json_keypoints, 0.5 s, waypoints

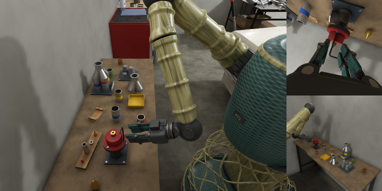R 639 -49 176, 84 -40 -37, 40 91 -8, 34. Camera 688 374 735, -17 -75 -64, -98 22 0
{"arm": {"points": [538.4, -1.0, 220.8, 628.4, -73.3, 178.2, 649.9, -23.9, 174.0]}}

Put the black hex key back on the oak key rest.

{"arm": {"points": [548.1, -22.1, 214.6, 644.6, -82.0, 170.4, 659.4, -42.6, 169.2]}}
